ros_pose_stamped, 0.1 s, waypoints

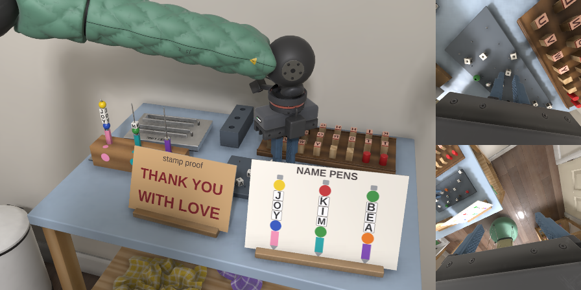R 718 -257 327, 0 0 -100, 0 -100 0, 110. L 829 98 51, 0 0 -100, 80 -60 0, 19. Camera 154 -184 553, 71 46 -54, 52 -85 -3
right_pose: {position: {x: 0.7177, y: -0.2567, z: 0.3272}, orientation: {x: 1.000, y: 0.000, z: -0.001, w: 0.000}}
right_gripper: {position: 0.1100}
left_pose: {position: {x: 0.8291, y: 0.0983, z: 0.0505}, orientation: {x: 0.895, y: 0.446, z: -0.001, w: 0.001}}
left_gripper: {position: 0.0191}

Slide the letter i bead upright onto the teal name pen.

right_pose: {position: {x: 0.7177, y: -0.2566, z: 0.3272}, orientation: {x: 1.000, y: 0.000, z: -0.001, w: 0.001}}
left_pose: {position: {x: 0.8293, y: 0.1007, z: 0.0501}, orientation: {x: 0.896, y: 0.445, z: 0.001, w: -0.001}}
